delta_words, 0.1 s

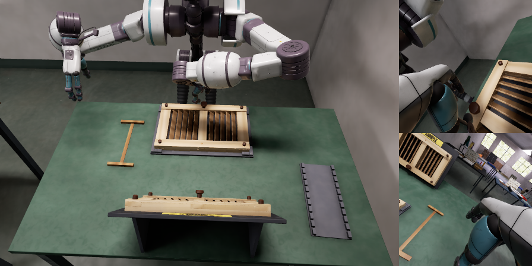R -501 777 921, 0 100 0, -4 0 -100, 119, tips 21 -14 152, 30 130 154, 6 130 155. L 15 948 1037, 2 100 3, -59 4 -81, 35, tips 23 -20 140, 23 -97 141, 9 -54 93. Base. Camera 1055, 0 76 65, 100 0 0

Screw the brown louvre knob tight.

R up 1t500500500i500500500m500500500 L left 2 up 48 near 13 tipaway 0 close 1t499500500i500500500m500500500 B500500500
